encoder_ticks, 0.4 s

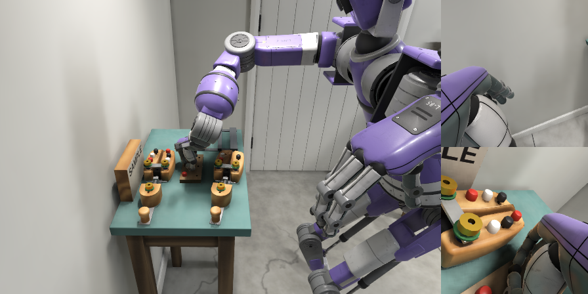R joints 120 12 -118 87 -116 92 -38, 553 -88 11, 3 -5 -100, 50 -87 6, 3, tips 18 33 106, 18 59 108, 6 44 71, -10 40 63. L joints 130 120 -55 129 101 -92 21, 269 441 332, 0 0 -100, -98 -18 0, 96, tips 15 12 123, 21 -106 124, 4 -106 125, -13 -107 122. Torso joints 371. Base. Camera 438 709 573, 1 -85 -52, -100 -1 0
3414,2185,703,3038,723,3098,1610,3,18,33,106,18,59,108,6,44,71,-10,40,63,3529,3411,1426,3512,3202,999,2287,96,15,12,123,21,-106,124,4,-106,125,-13,-107,122,371,0,0,2048

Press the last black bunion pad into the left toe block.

3451,2228,713,3147,738,3139,1652,0,18,38,104,19,52,105,6,44,67,-10,41,59,3529,3411,1427,3513,3202,999,2288,96,15,12,123,21,-106,124,4,-106,125,-13,-107,122,371,0,0,2048
